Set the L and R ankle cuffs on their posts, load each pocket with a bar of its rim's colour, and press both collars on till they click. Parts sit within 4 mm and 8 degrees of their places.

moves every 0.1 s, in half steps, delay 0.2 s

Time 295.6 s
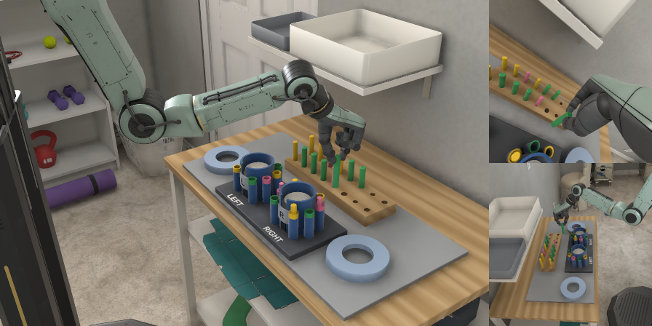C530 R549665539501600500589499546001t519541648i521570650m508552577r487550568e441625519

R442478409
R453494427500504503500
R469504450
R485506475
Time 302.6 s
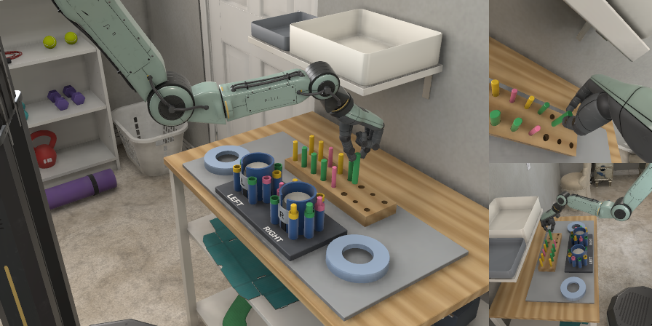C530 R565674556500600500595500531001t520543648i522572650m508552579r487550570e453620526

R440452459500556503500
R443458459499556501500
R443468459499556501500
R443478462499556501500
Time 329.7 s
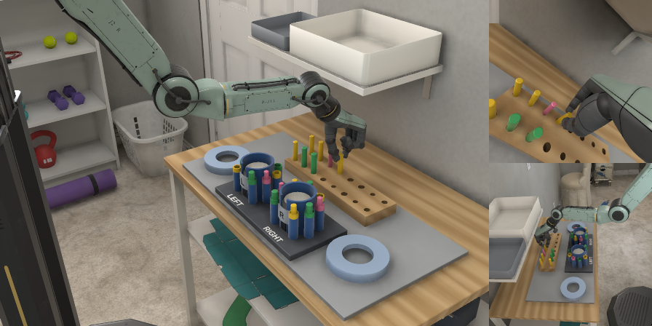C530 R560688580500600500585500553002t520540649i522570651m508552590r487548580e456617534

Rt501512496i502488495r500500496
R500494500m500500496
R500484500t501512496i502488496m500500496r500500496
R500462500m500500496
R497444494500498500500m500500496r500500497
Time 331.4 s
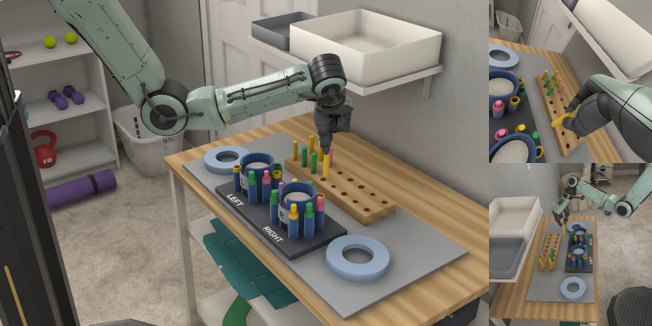C530 R544660543501600500529499596001t520541648i522569650m508554576r487551568e455619516

R489500474499480501500
hold
R499500499
hold
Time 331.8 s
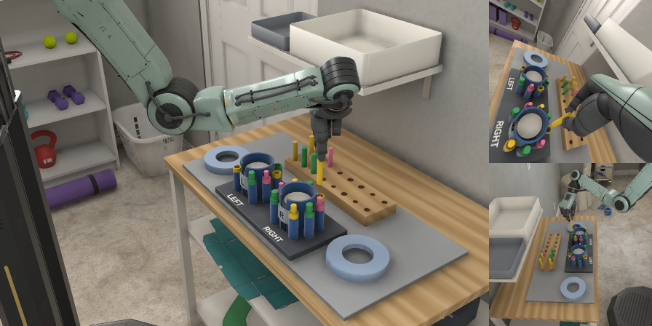C530 R539658532501600500502500600001t520541648i522569650m508554576r487551568e459617511

hold
R500518492503500500500
R501534484506500500500
R499534489
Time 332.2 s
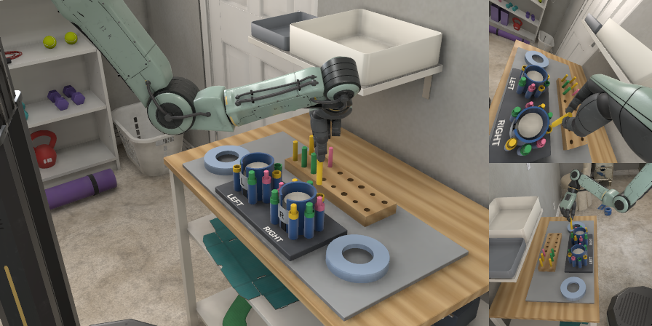C530 R539658532500600500502500600001t520541648i522569650m508554576r487551568e460616511

R500528497
R500530500
R500536500499496499500
R500546500500478500500
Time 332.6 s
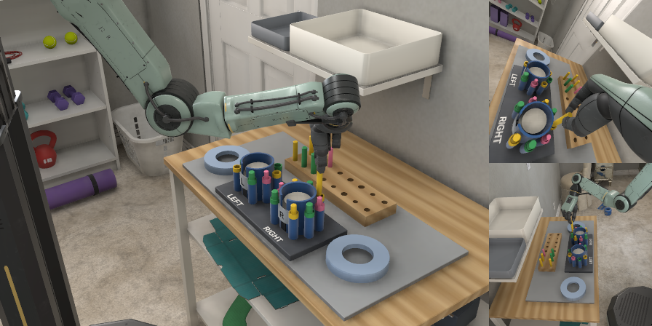C530 R539665530500600503502497600001t520541648i522569650m508554576r487551568e459617510

R500552500500460500500
R501550501501462499500
R500546500500480500500
R499534499
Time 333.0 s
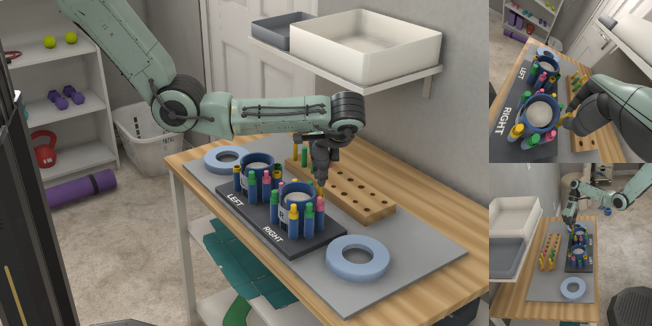C530 R539675530500600503485497599001t520541648i522569650m508554576r487551568e464614510

hold
hold
R500500500
hold
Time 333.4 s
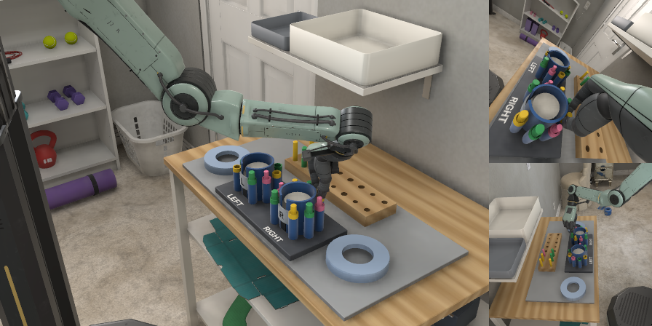C530 R539683530499600503477497597001t520541648i522569650m508554576r487551568e468611510

hold
R500500500t501507498i501493498
Rt500501500i500499500
R500502500t500499500i500501500
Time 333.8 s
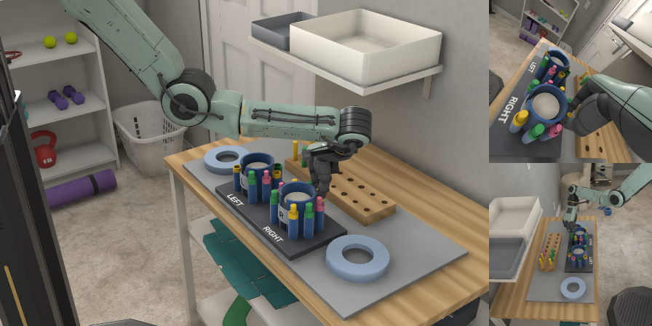C530 R539683530500600503477497597001t520541648i522569650m508554576r487551568e467611510

R500498500
R500482500t500499500i500501500
R500464506t500501500i500499500
R500454530500510500500t500498500i499502500
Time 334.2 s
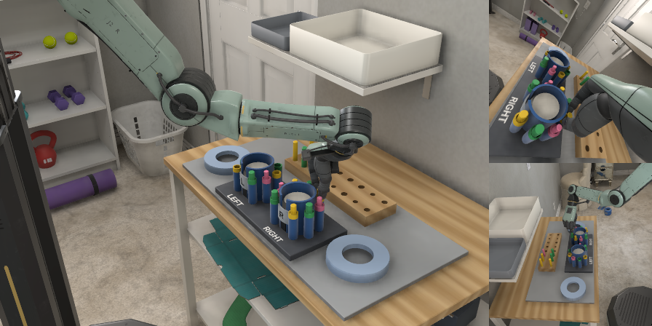C530 R539682530500600503477497597003t519539648i522570650m508554576r487551568e467611510

R501456558500524500500t500494500i499508500m500500502r500499504
R503476589499538501500m500500505r500499506
R504496612499546501500m500497507r500499506
R504506620499550501500m500499508r500499507
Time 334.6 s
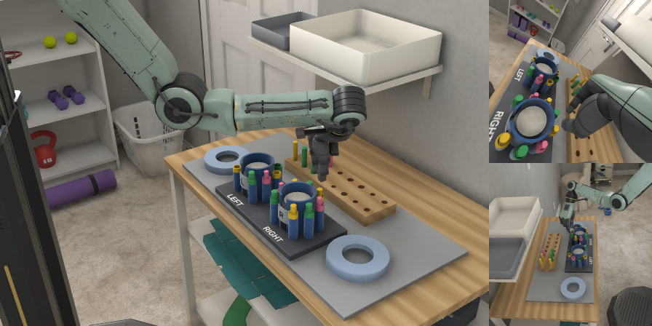C530 R539673539500600502489498599009t519536648i521575650m508554577r487550570e463614513

R504506623500552500500m500501505r500499506
R506506621500552497500m500501505
R505510616500548497500
R504530588500536497500r500500501
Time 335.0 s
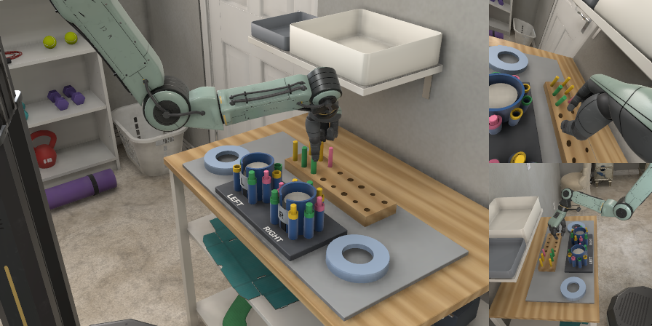C530 R541674565499600500527500596013t519534648i521579650m508553586r487549578e454620522

R501548555501522499500t500501501i500498500m500500502
R500548524501512499500t500501500i500497499
R500538506t501505499i501492498m500500499r500500499
R500530500t500501500i500499500m500500501r500499500
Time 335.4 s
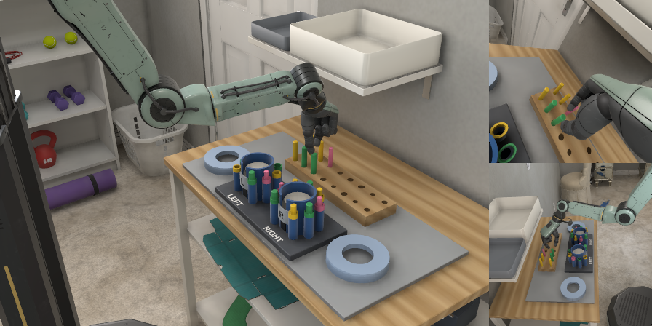C530 R541681582499600500549501587012t519534649i521578650m508552589r487549580e449622529

R500524500m500500501r500500501
R500514500r500500501
Ri500502500
hold
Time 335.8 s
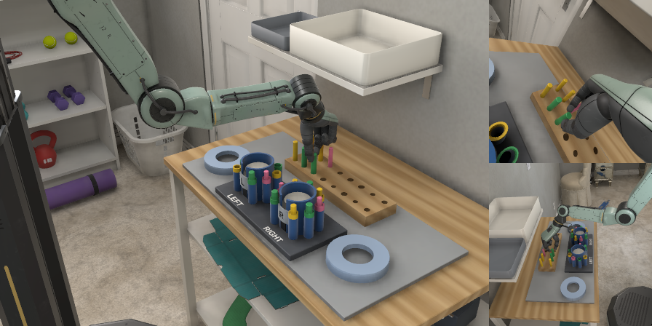C530 R541687582500600500550500587009t520535649i521576650m508552590r487548580e448622530

hold
hold
Rt500503500i500499500
R503502500t500506500i500496500
hold
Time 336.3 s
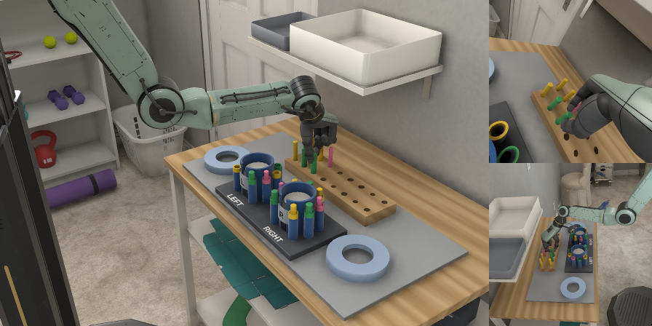C530 R541687582500600500550500587010t519535649i521577650m508553590r487548580e448622529

Rt500505500i500495500
Rt500505500i501495500
Rt500501500i500499500
Rt501506498i501495498m500500498r500500498
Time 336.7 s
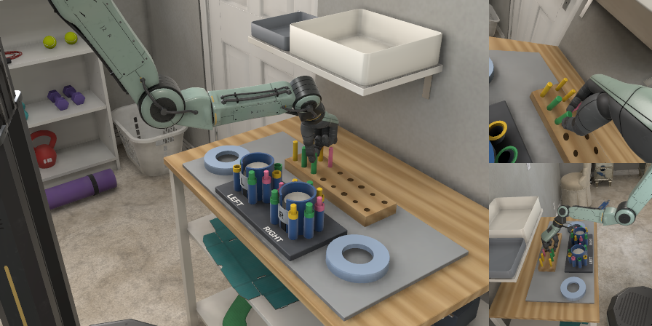C530 R542687582500600500550500587003t520540649i521573650m508553590r487548580e449622529

Rt501510496i501491496m500499496r500500496
R500496500t501513496i502488496
R499484499m500500496r500500496
R499460499m500500496r500500497
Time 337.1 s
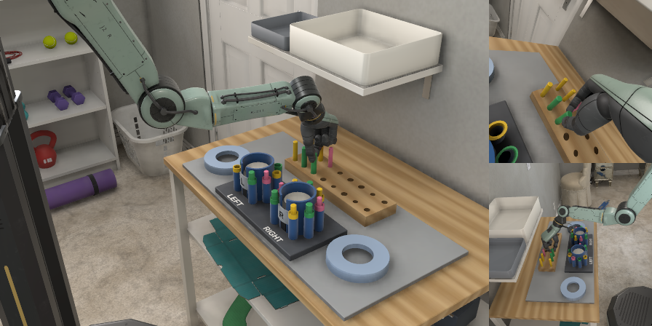C530 R542688582500600500550500587001t520542648i521572650m508552587r487548577e448622529

R496440499500496500500m500500496r500500497
R481434491500484500500m500500496r500500497
R461436481499468501500
R441432473499454501500m500500496r500501497
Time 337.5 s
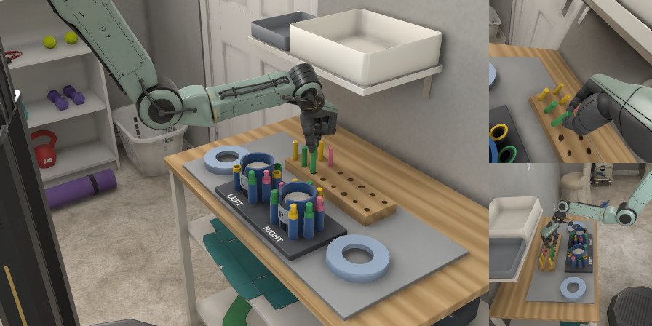C530 R541678581501600500547500588001t520542648i521572650m508552583r487548573e448622529

R428428469500444503500
R426438468500440503500m500500497r500501497
R431452469500442503500
R439472475499450504500m500501498r500501498
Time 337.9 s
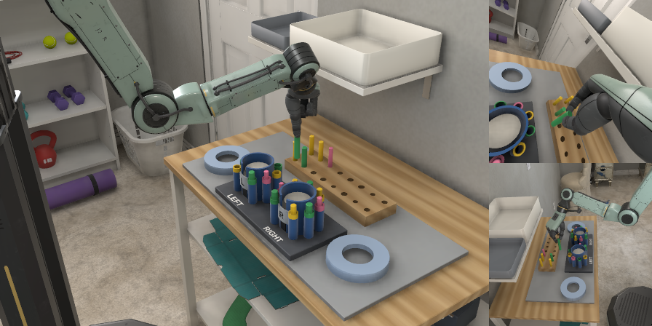C530 R527663575501600500513500599001t520542648i522572650m508552578r487549570e445623527

R455488481499460504500
R474498490500476503500m500502499r499502499
hold
hold
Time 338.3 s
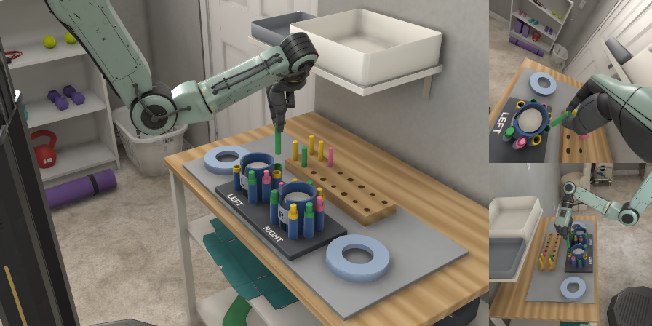C530 R515658570501600500480500598001t520542648i522572650m508553576r487551568e445623525

hold
R500498500499500501500
hold
hold
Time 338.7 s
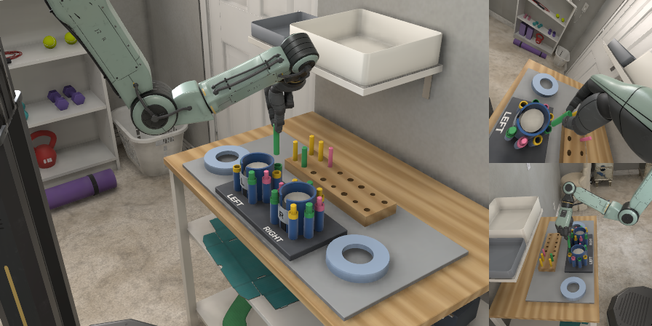C530 R515658570500600500478500598001t520542648i522572650m508554576r486552567e445623525

R500500500
R501502499
R502516489503500500500
R505532480506500500500
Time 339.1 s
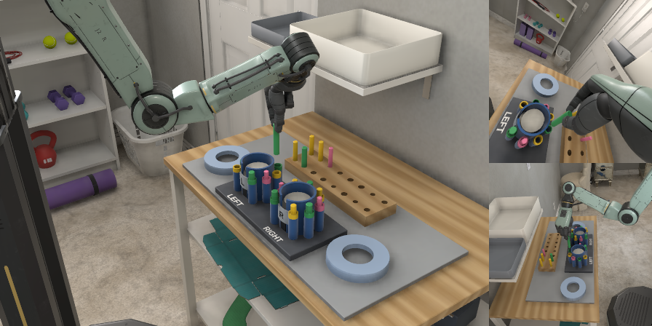C530 R515658570500600500478500598001t520542648i522572650m508554576r486552567e446623525

R504532484506500500500
R500528494
R499532499
R499540501
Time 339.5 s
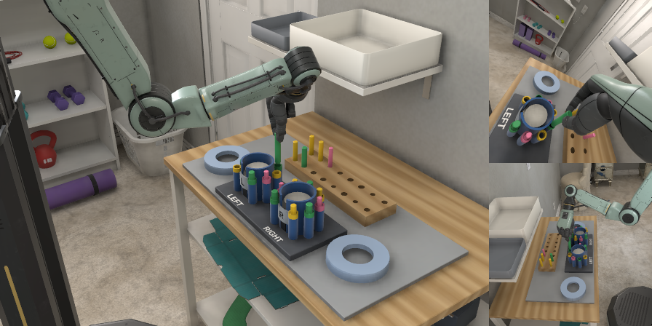C530 R516664568500600503478497597001t520542648i522572650m508554576r486552567e445624524

R500552500
R500562500500502500500
R500556500
R500542500
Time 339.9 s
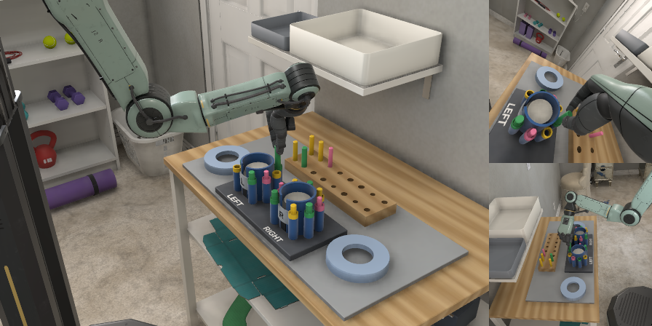C530 R516675568499600503478497598001t520542648i522572650m508554576r486552567e443624524

R499524499
hold
hold
R500498500
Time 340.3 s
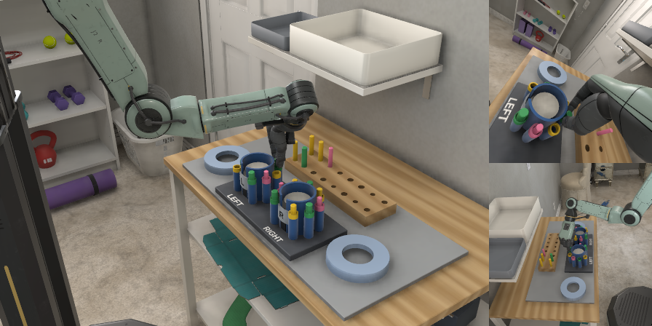C530 R516683568499600503479497598001t520542648i522572650m508554576r486552567e443625523

Rt502509497i501491497
R500500500t500503499i500497499
R500502500t500499500i500501500
hold
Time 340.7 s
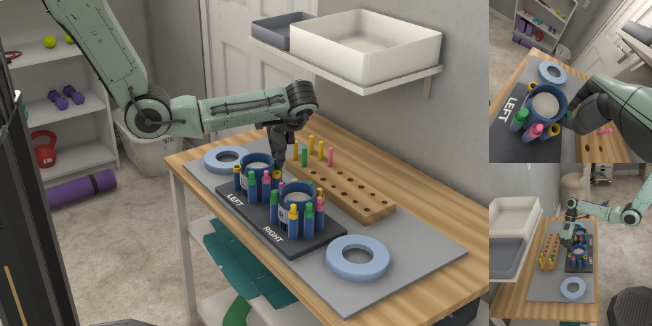C530 R516683568500600503479497598002t520542648i521572650m508554576r486552567e443625523

R500498500t500499500i500501500
R500480500t500499500
R503462503500502500500t500499500i500501500
R519454512500518500500t500497500i500503500
R538458524499536501500t500496500m500498504r500498504
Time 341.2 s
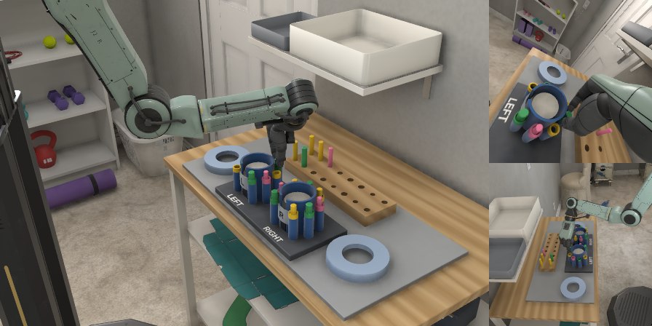C530 R516681568500600503479497598005t519540649i521574650m508554576r486552567e443625523

R555476531499550501500i499501500m500499504r501497507
R564496537499558501500t500498500m500499508r501497508
R564504539500560500500m500500505r500499507
R564504539499560499500m499500503r500500505
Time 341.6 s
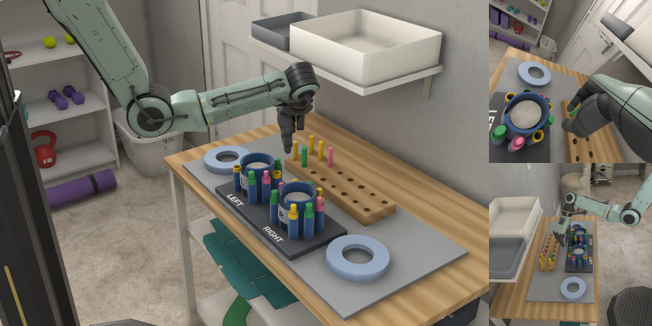C530 R523673572500600502503498600009t519537649i521577650m509553579r486550571e444624525

R566504538499562499500i500501500m499500503r500500504
R566504538499562499500
R564504539500560497500m500500503
R563508538498558496500m500500503
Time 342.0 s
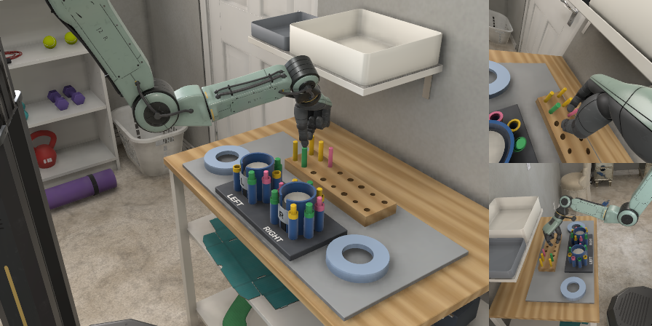C530 R538674580499600501548500588009t519536649i521576650m508553584r487549579e446623528

R552526531497548497500i500499500
R536546522499536499500t500501500m500500503
R519548512500520497500t500502500i500498500m500500501
R507538504t501506499i501494499m500500499r500500498
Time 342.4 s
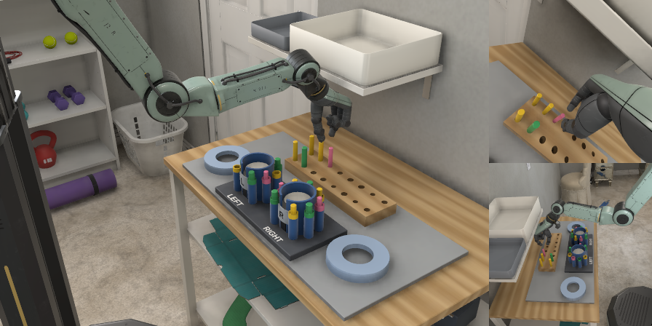C530 R551676588499600500580501560009t519536649i521577650m508552588r487548580e451620535

R500530500t500499500i500499500m500500501r500499500
R499526499t500499500i500499500m500500501r500500501
R497518500r500500501
hold
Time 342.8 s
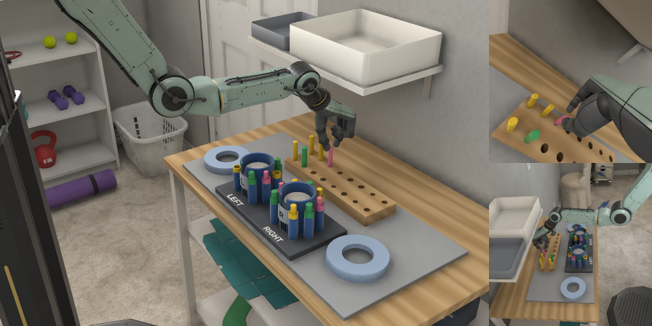C530 R554685590500600500585500553004t520540648i521573650m508552589r487548579e453618537

hold
Ri500501500
hold
hold
R501502499t500502500i500497500
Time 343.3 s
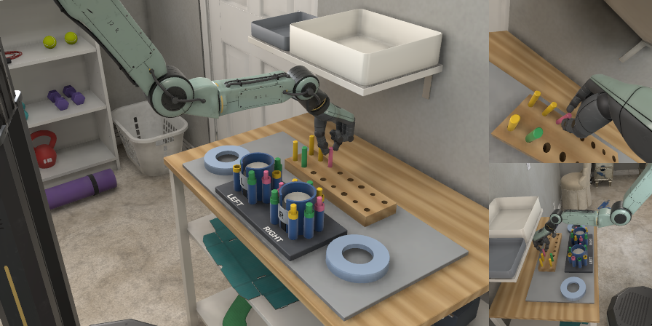C530 R554687590500600500585500553007t519538648i521575650m508552590r487548580e452619537

Rt500504500i500496500
R500500497i500496500
Rt500504500i500495500
Rt500503500i501495500
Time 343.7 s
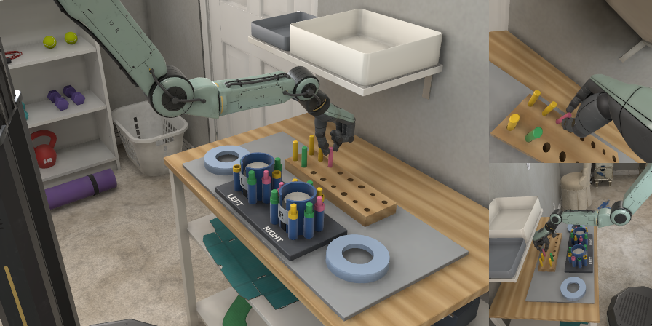C530 R554687590500600500585500553003t520540648i521572650m508552590r487548580e452619537

Rt500499500i500499500
Rt501504498i501496498m500500499r500500499
Rt501509497i501492497m500499496r500500496
R500496500t501513496i502488496
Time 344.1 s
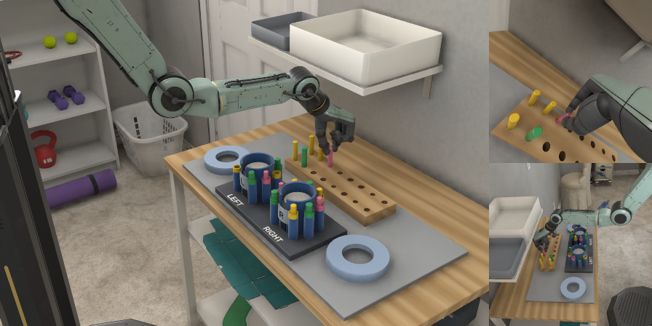C530 R554687589500600500585500553001t520541649i521570651m508552590r487548580e452619536

R500484500m500500496r500500496
R500462500m500500496r500500497
R494442500500502500500m500500496r500500497
R470444492500510500500m500500496r500500497
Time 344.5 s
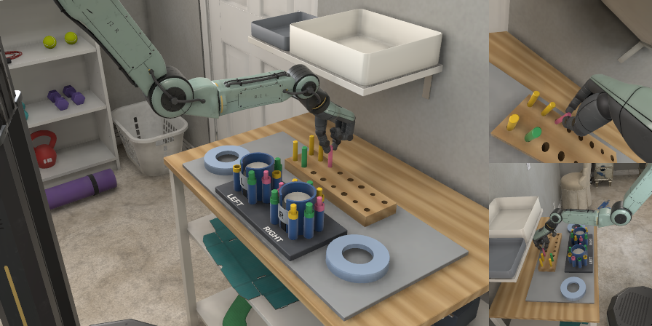C530 R554685589500600500585500553000t520543648i522568650m508552585r487548575e452619536

R441454482500518500500m500500496r500501497
R423458478499522501500
R417452481499524501500m500500496r500501497
R413450483499526501500
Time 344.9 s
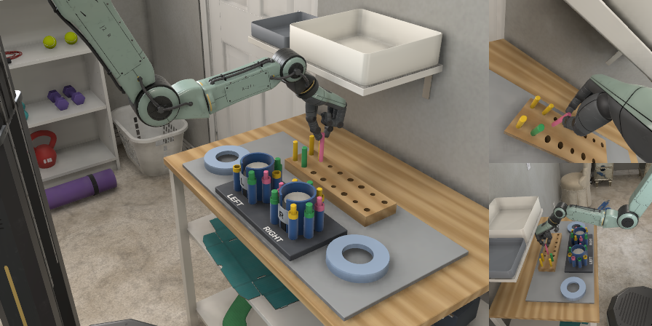C530 R545674587501600500589499545000t520543648i522568650m508552580r487549571e444623534

R403446482500530503500
R394450480500532503500m500501498r500501498
R386462480499534501500
R396476481499532501500
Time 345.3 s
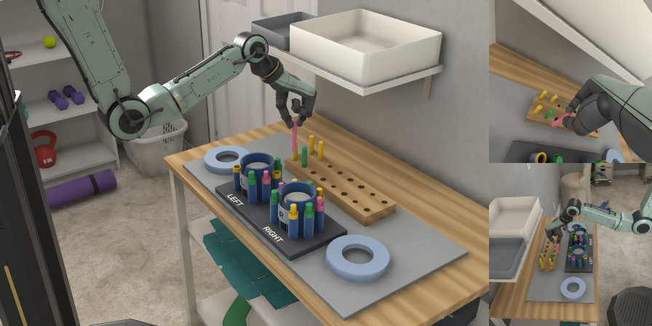C530 R525662583501600501597499525000t520543648i522568650m508552577r487550569e428628529

R421492485499526501500m500501500r500501500
R453502489499516501500
R481504497
R497502500499502504500
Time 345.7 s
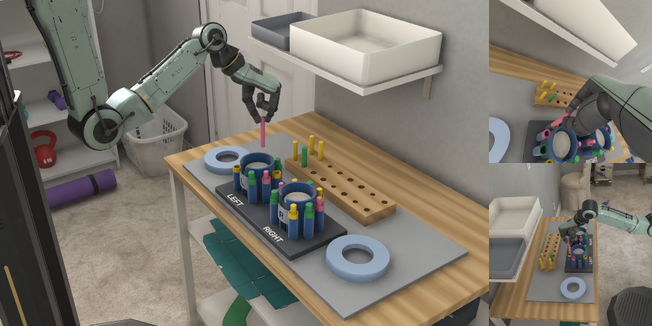C530 R505657579502600501600498504000t520543648i522568650m508554576r487551568e413631522

hold
hold
hold
R489518498500500497500
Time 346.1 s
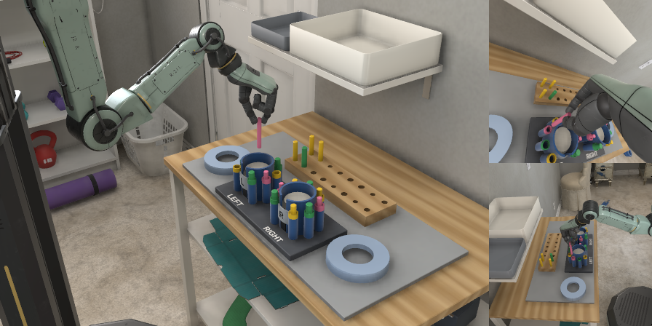C530 R504658579500600500600500502000t520543648i522569650m508554576r487551568e412631522

R481534497500500492500
R486534498
R494528497
R500532500
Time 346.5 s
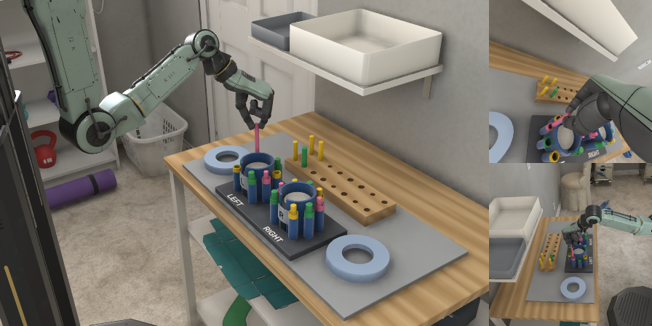C530 R501663579503600500600497502000t520543648i522569650m508554576r487551568e409631519

R501540501
R500554500
R499562499
R499556499
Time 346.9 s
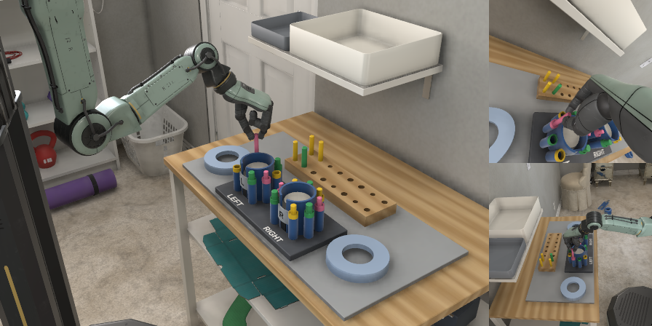C530 R502671579503600500600497502000t520543648i522569650m508554576r487551568e407631517

R500544500
R500526500
hold
hold
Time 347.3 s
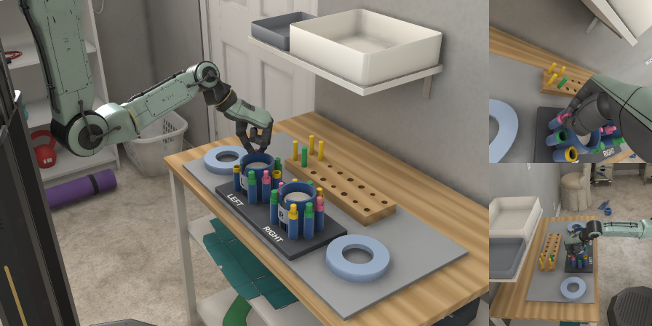C530 R501682579503600500600497502000t520543648i522569650m508554576r487551568e406631516

hold
R500500500t501508498i501492497
Rt500503499i500497499
R500502500t500499500i500501500
R500498500
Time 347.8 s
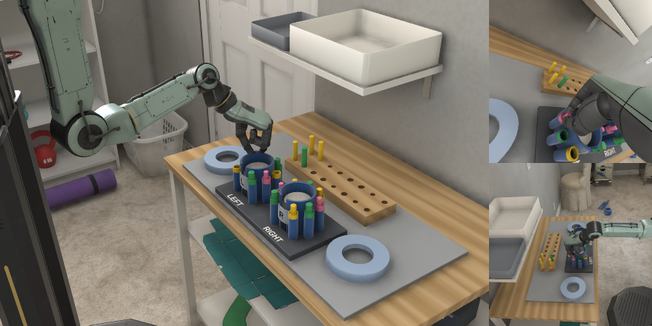C530 R501683579504600500600496502000t520543648i522569650m508554576r487551568e405631516

R500482500t500499500i500501500
R504464501t500501500i500499500
R526454510500488500500t500499500i500501500
R552458520499474501500t500494500i499507500m500500502r500499504
